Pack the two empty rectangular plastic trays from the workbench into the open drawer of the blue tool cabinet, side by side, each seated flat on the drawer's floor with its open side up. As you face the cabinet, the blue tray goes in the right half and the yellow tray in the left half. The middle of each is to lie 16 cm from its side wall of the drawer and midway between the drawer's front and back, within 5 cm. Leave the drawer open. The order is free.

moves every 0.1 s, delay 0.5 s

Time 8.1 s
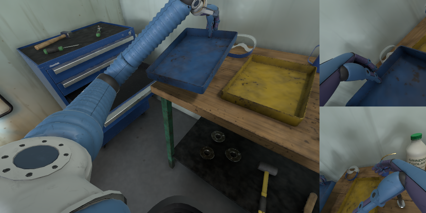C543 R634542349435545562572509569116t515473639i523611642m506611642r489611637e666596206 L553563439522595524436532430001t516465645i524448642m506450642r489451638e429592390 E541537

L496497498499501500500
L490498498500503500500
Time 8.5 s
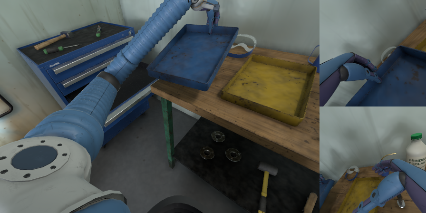C543 R634542349435545562572509569116t515473639i523611642m506611642r489611637e666596206 L553561439521595524436532430001t516465645i523448642m506450641r490452638e429592391 E541537

L466501498502509498500
L460502499503512497500e445499484
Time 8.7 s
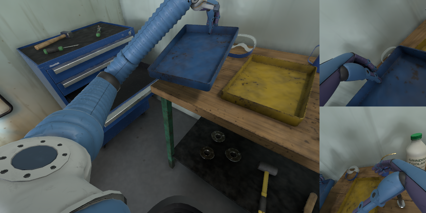C543 R634542349435545562572509569116t515473639i523611642m506611642r489611637e666596206 L552561439522595524436533430001t515465645i523448642m506450641r490452638e428592390 E541537

L457503499503514497500
L457503500502516498500
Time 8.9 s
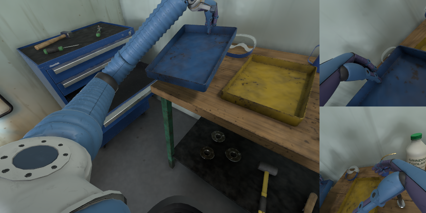C543 R634542349435545562572509569116t515473639i523611642m506611642r489611637e666596206 L549561439524594525434534433001t516465645i523448642m506450641r490452638e423592389 E541537

L462504501501517499500
L467504503500517499500
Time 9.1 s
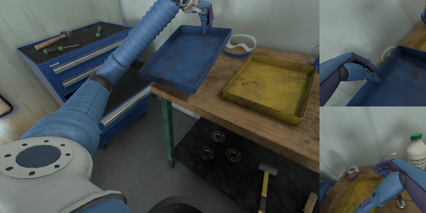C543 R634542349435545562572509569116t515473639i523611642m506611642r489611637e666596206 L542562438527593526431537438001t515465645i523448642m506450641r490452638e415593387 E541537

L474504504500518499500
L479505506499519500500
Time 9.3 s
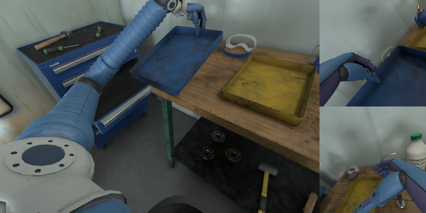C543 R634541349435545562572509569116t515473639i523611642m506611642r489611637e666595206 L534562438532591526426541447002t515465645i523448642m506450641r490452638e401591382 E541537

L482505507499519501500
L484505507499518501500t500475495r500503499
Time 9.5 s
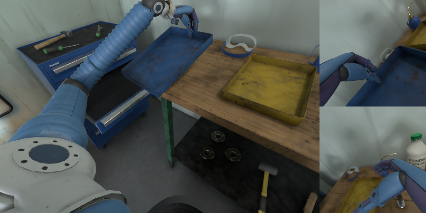C543 R634541349435545562572509569116t515473639i523611642m506611642r489611637e666596206 L526564439537590524421544457001t515465645i523448642m506450641r490452638e391589378 E541537

L485505506499518502500
L485505506499519502500
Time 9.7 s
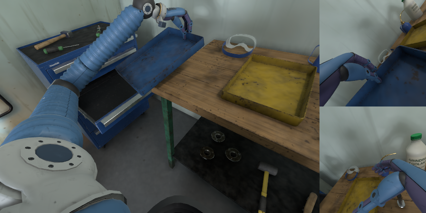C543 R634541349435545562572509569116t515473639i523611642m506611642r489611637e666596206 L521565439541589520417545468001t515465645i523448642m506450641r490452638e384588375 E541537

L485505506499519502500
L485505506499519502500
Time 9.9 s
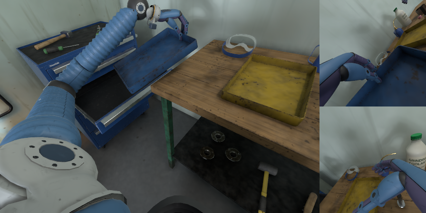C543 R634541349435545562572509569116t515473639i523611642m506611642r489611637e666596206 L517567441544589514413546479001t515465645i523448642m506450641r490452638e383589374 E541537

L485505506499519502500e520505509
L485507506499519502500e521504509
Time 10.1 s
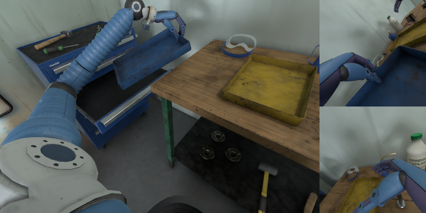C543 R634542349435545562572509569116t515473639i523611642m506611642r489611637e666596206 L514568442545589508412546491001t515465645i523448642m506450641r490452638e385591374 E541537

L485509506499519501500e522504509
L485512506499519501500
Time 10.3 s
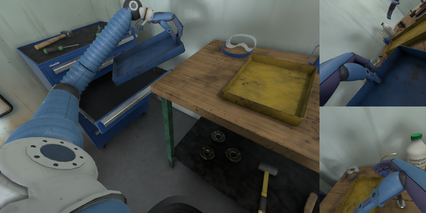C543 R635541349435545562572509569116t515473639i523611642m506611642r489611637e666596206 L511570443546589502411546503001t514465645i523448642m506450641r490452638e388594375 E541537

L484515506500519502500
L483519506500519502500
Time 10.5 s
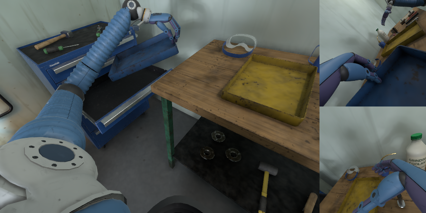C543 R635541349435545562572509569116t515473639i523611642m506611642r489611637e666596205 L508571444546589495413546515001t514465645i523448642m506450641r490452638e391595376 E541537

L482521506500518501500
L483523505499518501500
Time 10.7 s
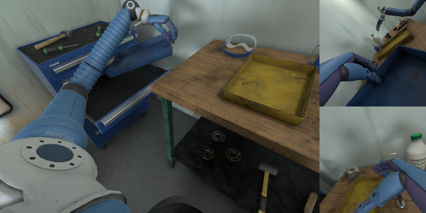C543 R635541348435545562572509569116t515473639i523611642m506611642r489611637e666596205 L504574445546588489416547526001t514465645i523448642m506450641r490452638e395596378 E541537

L484522504499517501500
L486520504500516501500e514494507
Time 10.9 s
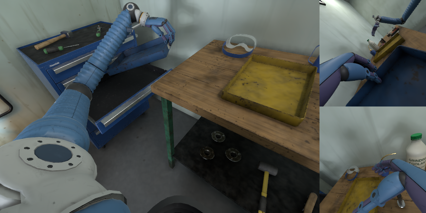C543 R635542349435545562572509569116t515473639i523611642m506611642r489611637e666596205 L501577447544588482421548538001t514465645i523448642m506450641r490452638e399597379 E541537

L488516503501513502500e506486507
L490511502501510502500e502484506
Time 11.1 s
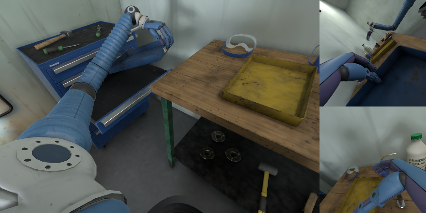C543 R635542349435545562572509569116t515473639i523611642m506611642r489611637e666596205 L497582448543587476427549548001t514465645i523448642m506450641r490452638e402598380 E541537

L493507501501507502500e503488505
L495505501501505502500e503491503
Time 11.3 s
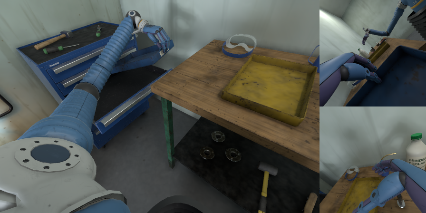C543 R634542348435545562572509569116t515473639i523611642m506611642r489611637e666596205 L493587449541586470434550556001t514465645i523448642m506450641r490452638e406599381 E541537

hold
L499498499
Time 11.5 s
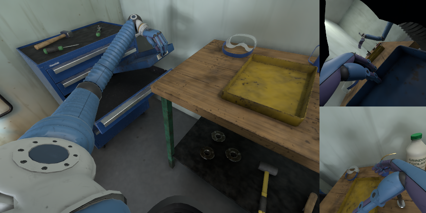C543 R634542348435545562572509569116t515473639i523611642m506611642r489611637e666596205 L490591449538586466440551562001t514465645i523448642m506450641r490452638e406596382 E541537

L500497498502500502500
hold
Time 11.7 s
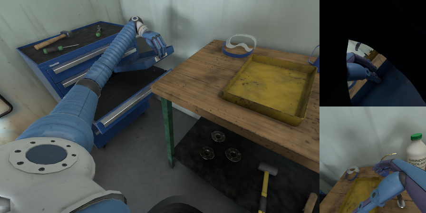C543 R634541348435545562572509569116t515473639i523611642m506611642r489611637e666596205 L489594450536586464444551565001t514465645i523448642m506450641r490452638e406594383 E541537

L500497498502500501500
L500497499502500501500
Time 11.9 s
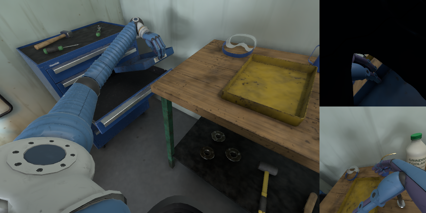C543 R634541348435545562572509569116t515473639i523611642m506611642r489611637e666596205 L488595450535586463445551566001t514465645i523448642m506450641r490451638e406593384 E541537

hold
L499499499502500502500
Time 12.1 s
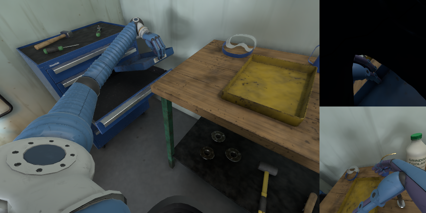C543 R634542348435545562572509569116t515473639i523611642m506611642r489611637e666596205 L488595450535586463445550566001t514465645i523448642m506450641r490452638e406593384 E541537

L497503500e501498501
L495510502503500502500e496494500
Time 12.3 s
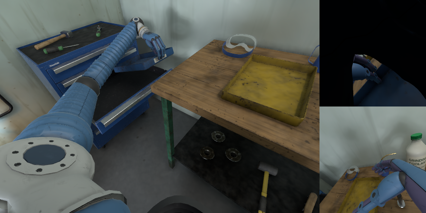C543 R634542348435545562572509569116t515473639i523611642m506611642r489611637e666596205 L488595450535586464445550567001t514465645i523448642m506450641r490452638e406593384 E541537

L492518504503500502500e495495500
L489525506504500502500e497500499
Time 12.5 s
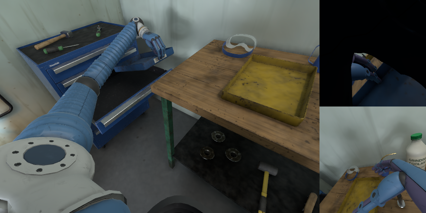C543 R634542348435545562572509569116t515473639i523611642m506611642r489611637e666596205 L488595450535587464445550567001t514465645i523448642m506450641r490452638e406592384 E541537

L486531508504499503500t502475496i496519491m500505498r500504498e500505499
L485532510504499503500e502505499
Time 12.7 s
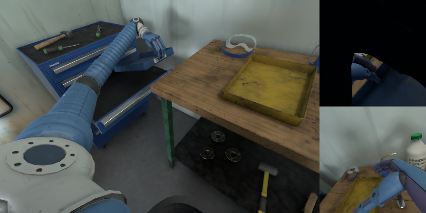C543 R634542348435545562572509569116t515473639i523611642m506611642r489611637e666596205 L488596451534587465444549567001t514465645i523448642m506450641r490452638e406592384 E541537

L484532510504500503500e504505500
L482528512504500503500e506504501
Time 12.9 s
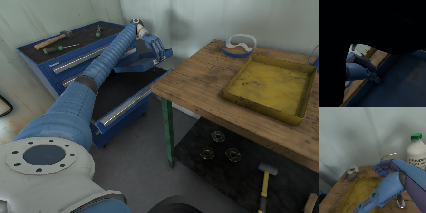C543 R634541348435545562572509569116t515473639i523611642m506611642r489611637e666596205 L486600452534588466444548568001t514465645i523448642m506450641r490452638e404591383 E541537

L480524514e508500503
L479520516503500503500e508492506
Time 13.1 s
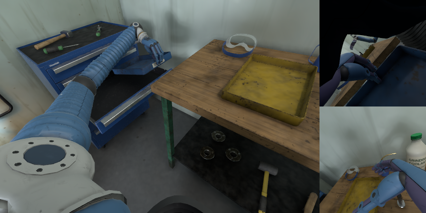C543 R634541348435545562572509569116t515473639i523611642m506611642r489611637e666595205 L483607454533589468444546569001t514465645i523448642m506450642r490452638e403592382 E541537

L480518516e510491507
L483518513503499504500e511497506
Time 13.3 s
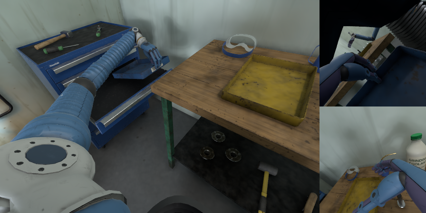C543 R635542348435545562572509569116t515473639i523611642m506611642r489611637e666596205 L480615456532590469443544569001t515464645i522448643m506449642r489452638e403593382 E541537

L488521509503498505500e511502505
L493524504503498506500e508503503
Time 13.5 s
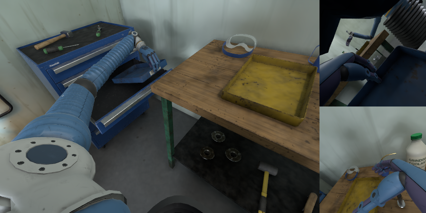C543 R635542348435545562572509569116t515473639i523611642m506611642r489611637e666596205 L476621460531590470442543570001t515464645i522447643m506449642r490452638e403593382 E541537

L498527501504498506500e505505501
L501527499504498506500e505508500
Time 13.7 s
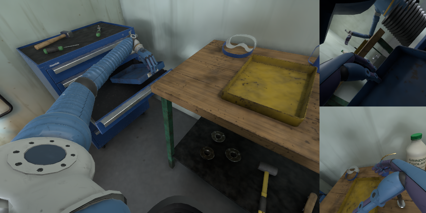C543 R635542348435545562572509569116t515473639i523611642m506611642r489611637e666596205 L472625463531591471442542570000t515464645i521448642m506450642r490452638e404591383 E541537

L501525498e507509500
L500521498501499503500e509508501
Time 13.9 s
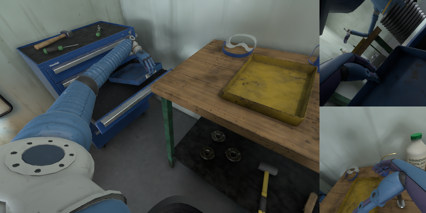C543 R635541348435545562572509569116t515473639i523611642m506611642r489611637e666596205 L469630466528592473440539570000t515464645i521448642m506450642r490452638e406592384 E541537

L500518498e510507501
L500512498e509506502
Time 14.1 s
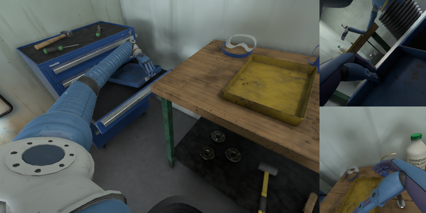C543 R635542348435545562572509569116t515473639i523611642m506611642r489611637e666596205 L468637466525593475438536570000t515464645i521449642m506450642r490452638e406592383 E541537

L500507499t501475495i498517491e509504502
L500503499500500499500e508503502
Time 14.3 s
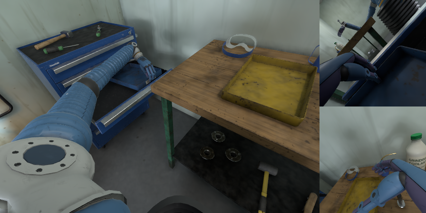C543 R635542348435545562572509569116t515473639i523611642m506611642r489611637e666596205 L468643467522595476436533570000t515465645i521449642m506450642r489452638e406594383 E541537

hold
hold
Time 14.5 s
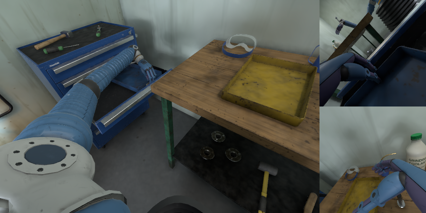C543 R635542349435545562572509569116t515473639i523611642m506611642r489611637e666596205 L468647466521595476435532569000t514465645i521449642m506450642r489452638e407596383 E541537

hold
L500497498
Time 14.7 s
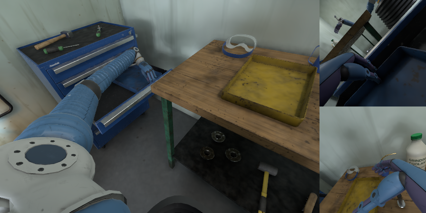C543 R635542348435545562572509569116t515473639i523611642m506611642r489611637e666596205 L468650466521595477435531569000t514465645i522449642m506450642r489452638e407596383 E541537

hold
hold
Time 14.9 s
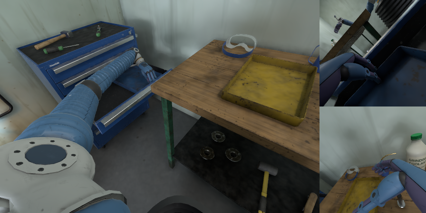C543 R635542348435545562572509569116t515473639i523611642m506611642r489611637e666596205 L468650466522595476435532569000t515465644i522449642m506450642r489452638e407596383 E541537

L501497498
hold
L500497498
